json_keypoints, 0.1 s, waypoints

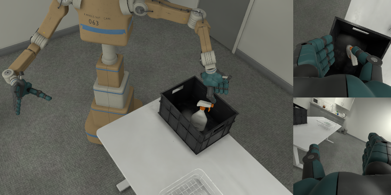R 639 -273 305, 56 82 -7, 78 -50 37, 156, tips 0 -96 181, 43 93 184, 14 93 184, -14 93 184, -43 93 184. L 380 784 327, 10 38 -92, 92 -40 -6, 61, tips 0 46 180, 43 -41 184, 14 -41 184, -14 -41 184, -43 -41 184. Camera 1491 508 1458, -66 -9 -75, -17 98 4
{"right": {"points": [571.2, -371.9, 313.7, 569.9, -228.7, 272.8, 707.8, -317.6, 337.6], "thumb": [0.0, -95.8, 180.6], "index": [42.7, 92.9, 183.7], "middle": [14.2, 92.9, 183.7], "ring": [-14.2, 92.9, 183.7], "little": [-42.7, 92.9, 183.7]}, "left": {"points": [367.5, 738.6, 437.1, 416.9, 768.4, 324.3, 342.9, 800.4, 329.3], "thumb": [0.0, 45.7, 180.2], "index": [42.7, -40.9, 183.6], "middle": [14.2, -40.9, 183.6], "ring": [-14.2, -40.9, 183.6], "little": [-42.7, -40.9, 183.6]}}

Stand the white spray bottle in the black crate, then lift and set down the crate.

{"right": {"points": [572.3, -372.5, 312.8, 571.1, -229.3, 272.0, 708.9, -318.3, 336.7]}, "left": {"points": [352.8, 797.0, 429.6, 404.9, 812.3, 315.4, 337.6, 855.0, 318.2], "thumb": [0.0, 45.2, 180.2], "index": [42.7, -41.0, 183.5], "middle": [14.2, -41.0, 183.5], "ring": [-14.2, -41.0, 183.5], "little": [-42.7, -41.0, 183.5]}}
